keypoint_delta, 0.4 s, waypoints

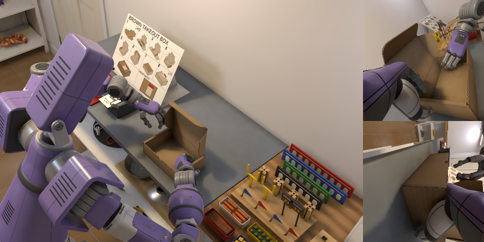R 66 1252 1025, 58 64 50, -66 0 75, 28, tips 15 25 125, 21 67 125, 4 69 125, -13 69 121. L -93 1164 1178, 23 97 -5, -95 24 20, 30, tips 15 -25 125, 21 -69 126, 4 -70 126, -12 -70 122. Base. Camera 1272, 1 69 72, 100 -1 0

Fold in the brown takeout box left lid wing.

R502512498503500496494500506t500500500i502513502m500500500r500501500 L476484526505498496492500485t500500500i500499500m499501499r500500500 B500500500
